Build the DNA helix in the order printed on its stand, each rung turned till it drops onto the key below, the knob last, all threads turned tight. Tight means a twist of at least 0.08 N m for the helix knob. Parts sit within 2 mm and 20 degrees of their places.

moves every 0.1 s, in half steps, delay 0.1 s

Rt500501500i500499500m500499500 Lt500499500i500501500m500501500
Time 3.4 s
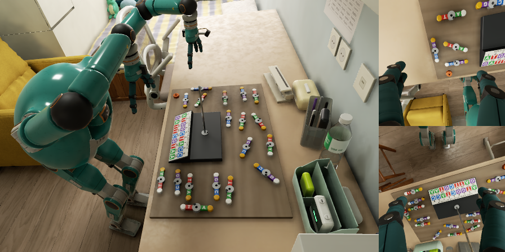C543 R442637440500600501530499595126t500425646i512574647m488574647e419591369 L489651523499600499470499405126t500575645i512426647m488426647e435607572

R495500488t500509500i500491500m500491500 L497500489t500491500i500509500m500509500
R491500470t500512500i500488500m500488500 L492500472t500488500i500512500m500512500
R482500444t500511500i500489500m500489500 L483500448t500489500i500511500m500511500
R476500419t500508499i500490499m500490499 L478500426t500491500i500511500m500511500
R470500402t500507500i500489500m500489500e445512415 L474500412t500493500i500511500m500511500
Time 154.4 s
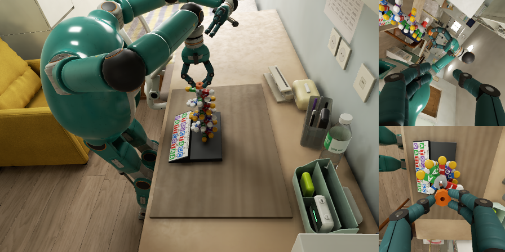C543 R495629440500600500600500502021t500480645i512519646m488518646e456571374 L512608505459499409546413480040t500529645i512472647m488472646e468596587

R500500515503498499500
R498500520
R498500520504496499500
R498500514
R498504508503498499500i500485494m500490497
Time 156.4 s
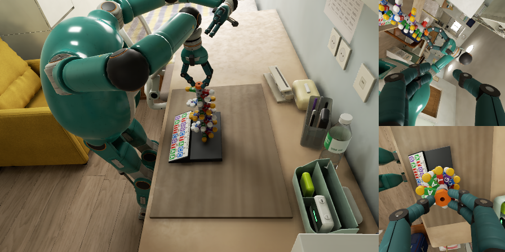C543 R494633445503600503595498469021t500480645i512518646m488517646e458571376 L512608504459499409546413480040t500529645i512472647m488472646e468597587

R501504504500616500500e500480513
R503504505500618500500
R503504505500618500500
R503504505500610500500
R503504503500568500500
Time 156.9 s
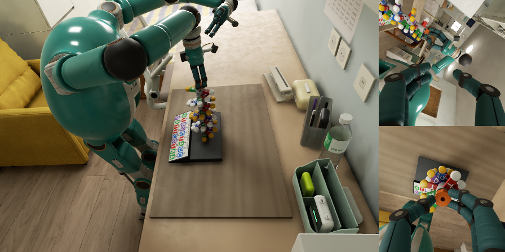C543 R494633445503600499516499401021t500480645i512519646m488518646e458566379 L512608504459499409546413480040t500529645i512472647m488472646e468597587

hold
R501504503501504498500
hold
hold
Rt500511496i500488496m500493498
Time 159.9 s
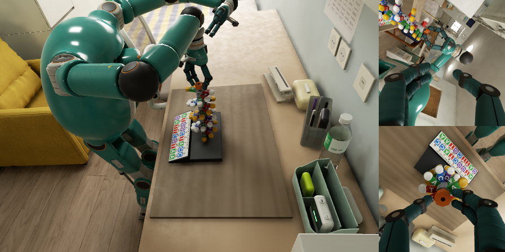C543 R495633445500600501427500569035t500474646i512525646m488525647e462581377 L512608505459499409546413480040t500529645i512472647m488472646e468596587

R500502500500388500500
R501500503500396500500e503506503
R501500503500436500500
R499500502500478500500
hold
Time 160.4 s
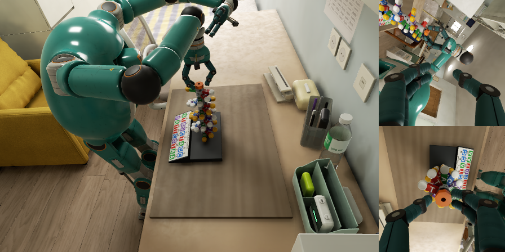C543 R495633445500600501400500494035t500474646i512525646m488525647e462583377 L512608505459499409546413480040t500529645i512472647m488472646e468596587

hold
Rt500505500i500496500m500496500
Ri500495500m500495500
Rt500505500
Rt500505500i500495500m500495500
Rt500505500i500500499m500495500
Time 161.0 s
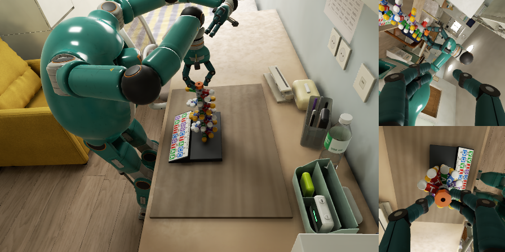C543 R495633445500600501400500494026t500478646i512522647m488522646e462583377 L512608505459499409546413480040t500529645i512472647m488472646e468597587

Rt500503500i500501500m500495500
Rt500503499i500497499m500499499
Rt500507497i500492498m500495498
R501500498500508500500t500508497
R501500498500546500500t500509497i500492498m500493498
R501500498498586499500t500509497
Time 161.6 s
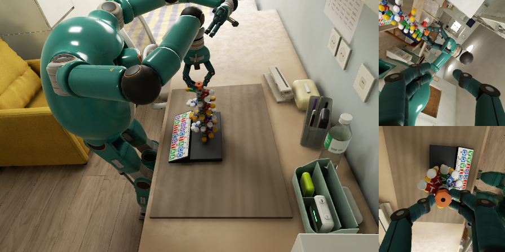C543 R495633445500600501400500496022t500481645i512521646m488519646e462583377 L512608505459499409546413480040t500529645i512472647m488472646e468597587

R499500497498604499500i500492498m500492498
R499500497500608500500t500510496i500491497e495484496
R499500497500608500500t500511495i500490497m500491497
R498498499500608500500t500513495i500489497m500490497
R498500499500608500500
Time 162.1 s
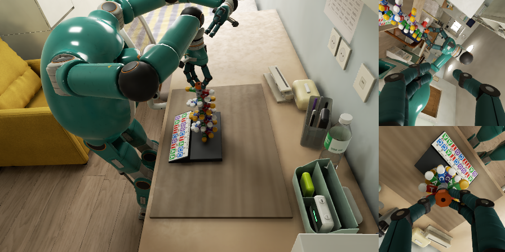C543 R495633444500600500437500578021t500481645i512520646m488519646e461580377 L512608505459499409546413480040t500529645i512472647m488472646e468597587

R498500499500608500500e494484498
R498498499501608498500i500490497m500491497
R497498501501610498500
R497500501500610500500
R497500501500608500500e495482503
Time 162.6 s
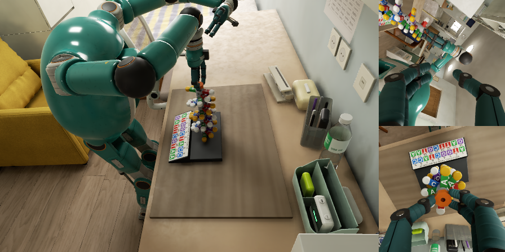C543 R494633444501600500524499597021t500481645i512520646m488518646e460577377 L512608505459499409546413480040t500529645i512472647m488472646e468597587

R497498501500608500500
R499500502500608500500
R499500502502608501500
R499498502502608501500e497482503
R501500503500608500500
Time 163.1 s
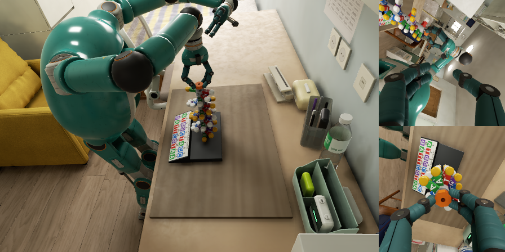C543 R494633445500600500598499519021t500481645i512520646m488518646e459574377 L512608505459499409546413480040t500529645i512472647m488472646e468596587

R501500504500608500500
R501498503500608500500
R501500503500610500500e496480507
R501500503500610500500
R504498501500608500500
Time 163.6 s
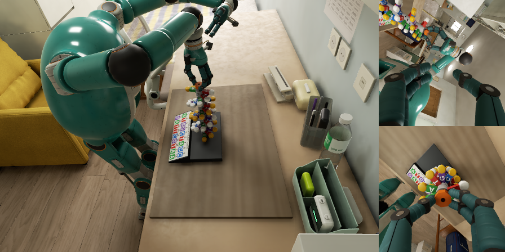C543 R494633445500600500567500425021t500481645i512520646m488518646e459569379 L512608504459499409546413480040t500529645i512472647m488472646e468597587

R504498501500608500500
R502500501500600500500e496482507
R502500501500562500500
R502498501500522500500
hold
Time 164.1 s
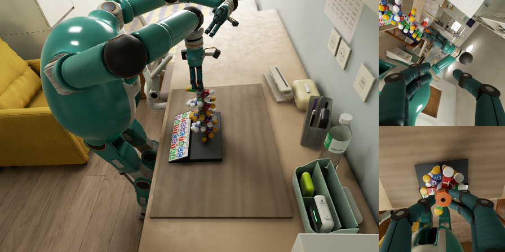C543 R494633445500600500487500401021t500481645i512520646m488518646e458565380 L512608505459499409546413480040t500529645i512472647m488472646e468596587

hold
R500498500500498500500t500509497i500492498m500493498
R500500500500496500500t500503499i500497499m500497499
R500500500500490500500t500499500i500501500m500501500
R500500500500484500500t500498500i500502500m500502500
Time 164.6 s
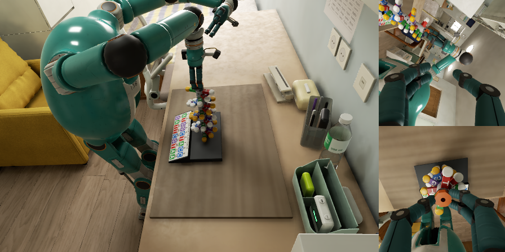C543 R494633445500600500485500401022t500481645i512521647m488519646e458565380 L512608505459499409546413480040t500529645i512472647m488472646e468596587

R500500500500472500500t500497500i500503500m500503500
R500500500500452500500t500496500i500504500m500504500
R500500500500422500500t500494500i500504500m500505500
R500500500500398500500t500496500i500502500m500505500
R500500500500386500500m500503500e504512495
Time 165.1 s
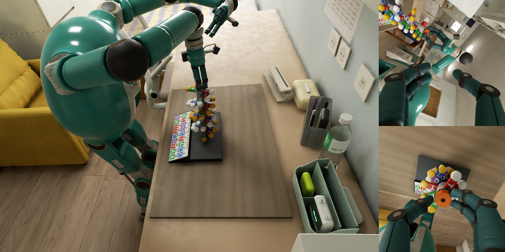C543 R494633445500600500534500406032t500475646i512525647m488524647e458567379 L512608505459499409546413480040t500529645i512472647m488472646e468596587

R499500497500384500500t500499500m500501500
R499500497500384500500
R501498498500382500500
R501500498500382500500e501512496
R501500498500384500500
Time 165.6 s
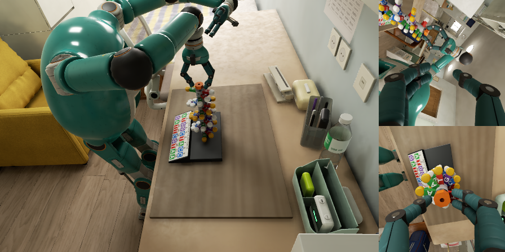C543 R494633445500600500599500489035t500474646i512526647m488526647e460572378 L512608505459499409546413480040t500529645i512472647m488472646e468597587

R501500498500384500500
R501502498499382502500
R501500498500382500500e503512499
R502500501500384500500
R500500500500384500500
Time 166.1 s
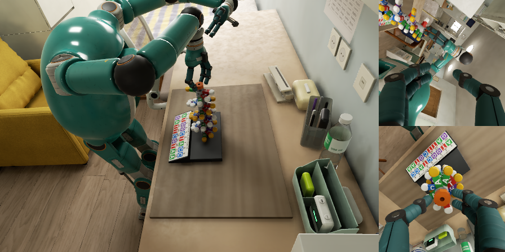C543 R494633444500600501554499584035t500473646i512526647m488526647e460576377 L512608505459499409546413480040t500529645i512472647m488472646e468597587

R500502500500382500500e504512499
R503500499500382500500
R502500501500384500500
R502498501500384500500e503510503
R500500500498382499500
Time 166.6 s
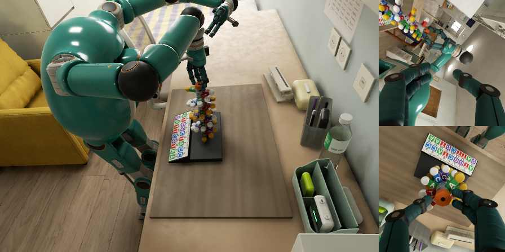C543 R495633445500600501449499586035t500473646i512526647m488526647e461580377 L512608505459499409546413480040t500529645i512472647m488472646e468597587

R500500500500384500500
R499502502500390500500
R502500501500432500500e501502503
R500500500500476500500
hold
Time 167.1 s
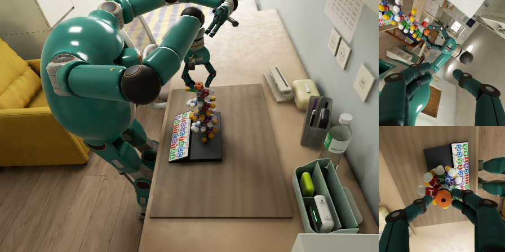C543 R495633445500600500402500519035t500473646i512526647m488526647e462583377 L512608504459499409546413480040t500529645i512472647m488472646e468597587

hold
R502500501t500505500i500496500m500496500
Ri500495500m500495500
Rt500505500i500495500m500495500
Rt500505500i500495500m500495500
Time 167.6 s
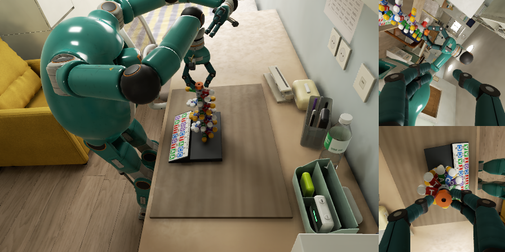C543 R495633445500600501401500517030t500477646i512523647m488524647e462583377 L512608505459499409546413480040t500529645i512472647m488472646e468597587

Rt500505500i500500499m500495500
R500500500t500505500i500501500m500494500
Rt500503499i500496499m500497499
Rt500507497i500491498m500494498
R500500500500508500500i500492498m500494497
R501500498500548500500t500508496m500493497
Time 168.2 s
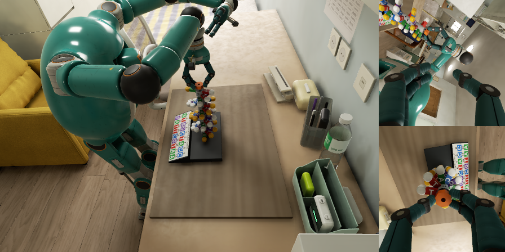C543 R495633445500600501401500517022t500481646i512521647m488520647e462583377 L512608505459499409546413480040t500529645i512472647m488472646e468596587

R499500497500590500500t500509496i500493498
R499500497500608500500m500493498
R499498497500612500500t500510497i500492498m500492498e496482499
R498498499500614500500t500511496m500491497
R498498499500614500500t500512496i500490497m500490497
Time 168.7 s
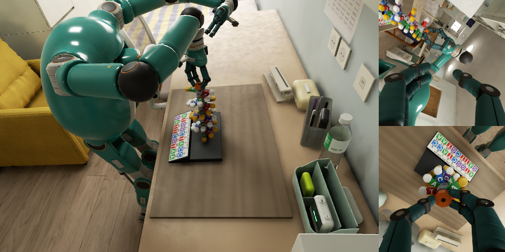C543 R494633444500600501451500587021t500481645i512521647m488520647e461581377 L512608505459499409546413480040t500529645i512472647m488472646e468597587

R498498499500612500500
R498500499500612500500e494482500
R497500501500614500500
R497498501500614500500
R497500501500612500500
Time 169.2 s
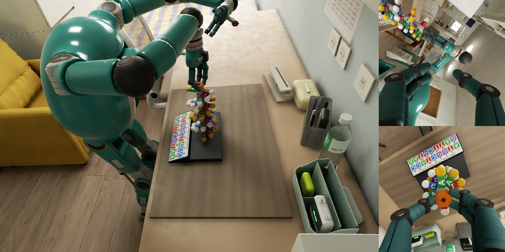C543 R494633444500600501553499585021t500482645i512520646m488519646e460577377 L512608505459499409546413480040t500529645i512472647m488472646e468596587

R497500501500612500500e497482503
R499498502500612500500
R499498502500612500500
R499500502500614500500
R501500503500614500500e496480507
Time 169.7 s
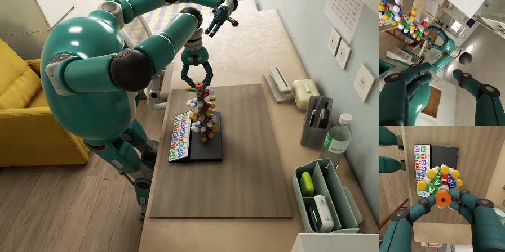C543 R493633445500600501600500494021t500482645i512520646m488519646e460573377 L512608505459499409546413480040t500529645i512472647m488472646e468597587

R501498503500612500500
R501498503500612500500
R501500503500612500500
R502500501500612500500e496480505
R502498501500612500500
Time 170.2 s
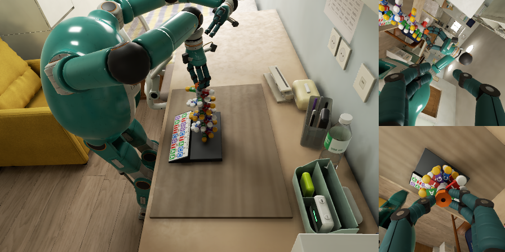C543 R494634445500600500543500410021t500482645i512520646m488519646e459569379 L512608504459499409546413480040t500529645i512472647m488472646e468596587

R502498501500606500500
R502500501500566500500
hold
hold
hold
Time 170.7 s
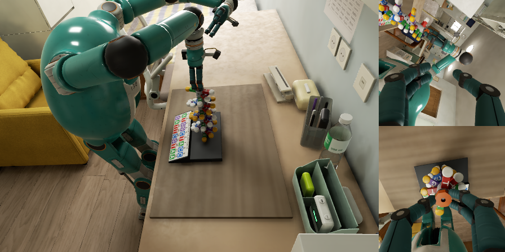C543 R494634445500600500483500402021t500482645i512520646m488519646e458566380 L512608504459499409546413480040t500529645i512472647m488472646e468597587

R500498500500498500500t500506498i500495499m500495499
R500498500500496500500t500499500i500499500m500499500
R500500500500492500500t500498500i500501500m500501500
R500500500500486500500t500497500i500503500m500503500
R500500500500470500500t500497500i500504500m500504500
R500500500500452500500t500495500i500505500m500505500
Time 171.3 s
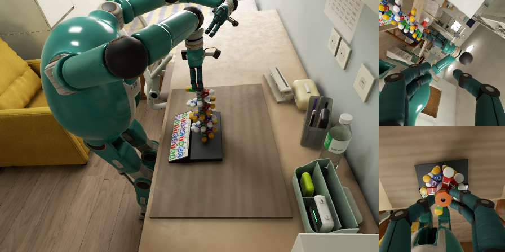C543 R494633445500600500489500401025t500479646i512522647m488521647e458566380 L512608505459499409546413480040t500529645i512472647m488472646e468597587

R500500500500422500500t500495500i500503500m500505500e499506496
R498500499500398500500i500501500m500502500
R498500499500386500500
R499502497500384500500
R501500498500382500500e504514495 L500500500
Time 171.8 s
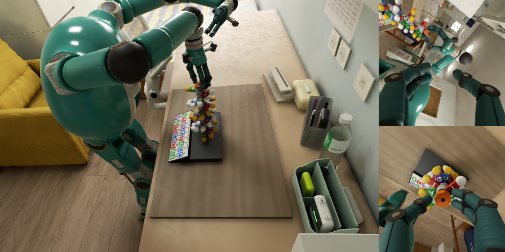C543 R494633445500600500562500422035t500474646i512526647m488526647e459569379 L512608505459499409546413480040t500529645i512472647m488472646e468596587

R501500498500382500500
R501500498500382500500
R501500498500384500500e501512496
R501500498500384500500
R501500498500384500500
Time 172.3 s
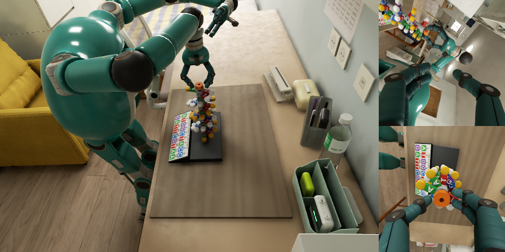C543 R494634445500600501598500522035t500473646i512526647m488526647e460574377 L512608505459499409546413480040t500529645i512472647m488472646e468597587

R501502498500382500500
R502500501500382500500e504510501
R500500500498382499500
R500498500500382500500
R500500500500384500500
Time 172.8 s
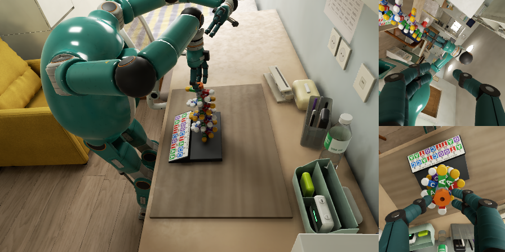C543 R494633444501600500524499597035t500473646i512526647m488526647e461578377 L512608505459499409546413480040t500529645i512472647m488472646e468596587

R503500499500384500500e504510501
R502500501500384500500
R502500501498382499500
R500500500498382499500e503510503
R499500502500392500500
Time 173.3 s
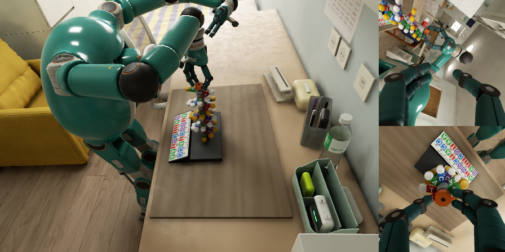C543 R495633444500600501431500573035t500473646i512526647m488526647e462582377 L512608505459499409546413480040t500529645i512472647m488472646e468597587

R499500502500432500500
R502502501
hold
R500500500
hold
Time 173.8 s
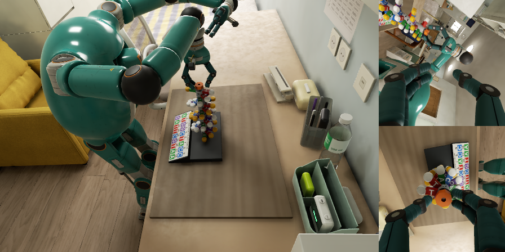C543 R495634445500600500402500518035t500473646i512526647m488526647e462583377 L512608505459499409546413480040t500529645i512472647m488472646e468597587

hold
Rt500505500i500494500m500494500
hold
Rt500505500m500494500
Rt500505500i500499500m500494500
Rt500505500m500494500
Rt500505500m500499499
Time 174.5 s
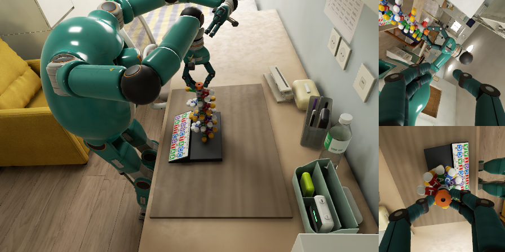C543 R495633445500600500402500518025t500479646i512522647m488520647e462583377 L512608505459499409546413480040t500529645i512472647m488472646e468596587

Rt500504498i500494498m500495498
Rt500508496i500490497m500491496
Rt500512495i500487496m500487496
hold
R500500500500524500500i500489497
R501500498500570500500t500508497i500493498m500492498
R501500498500602500500e496484499
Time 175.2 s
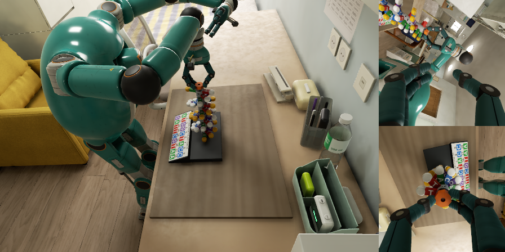C543 R495634445500600500403500525021t500481645i512520647m488518647e462583377 L512608505459499409546413480040t500529645i512472647m488472646e468596587

R499500497500612500500i500492498m500492497
R499500497500612500500t500510496i500491497m500491496
R498500499500612500500t500511496i500490497m500490497
R498500499500612500500t500512496m500490497e496484499
R498500499500612500500
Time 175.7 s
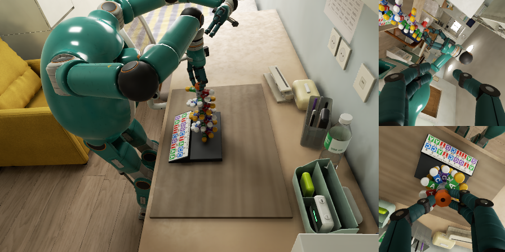C543 R494634444500600500470500596021t500481645i512520647m488518646e461580377 L512608505459499409546413480040t500529645i512472647m488472646e468597587

R498500499500614500500
R497500501500614500500e494484500
R497500501500612500500
R499500502500612500500
R499500502500612500500
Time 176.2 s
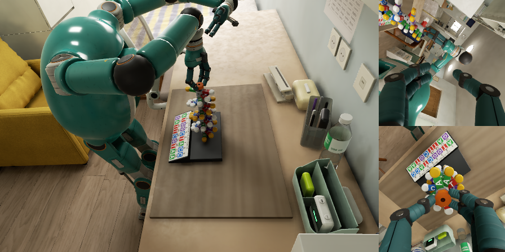C543 R494634444500600500570500572021t500481645i512520647m488518647e460576377 L512608505459499409546413480040t500529645i512472647m488472646e468596587

R499500502500612500500e497482503
R499500502501612498500
R499500502500612500500
R501500503500612500500
R501500503500612500500e496480507
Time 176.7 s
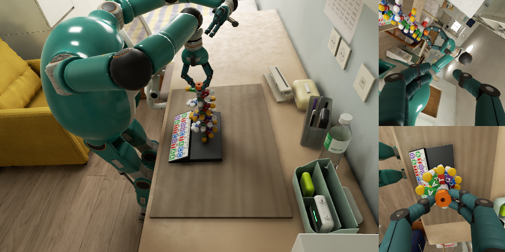C543 R494634445500600501596500473021t500481645i512520647m488518647e459572378 L512608505459499409546413480040t500529645i512472647m488472646e468597587

R501500503500612500500
R501500503500612500500
R502500501500612500500
R504500501500612500500e496480505
R502500501500586500500
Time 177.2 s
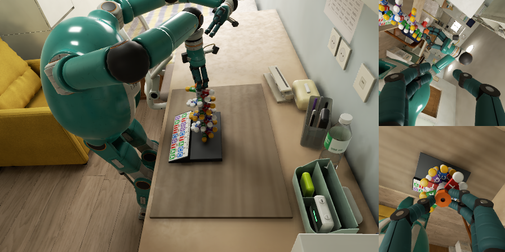C543 R494634445500600500523500403021t500481645i512520647m488518647e458568379 L512608505459499409546413480040t500529645i512472647m488472646e468596587

R502498501500542500500
hold
Rt500508497i500493498m500493498
Rt500509496i500492497m500491497
R500500500501498498500t500505499i500496499m500496499
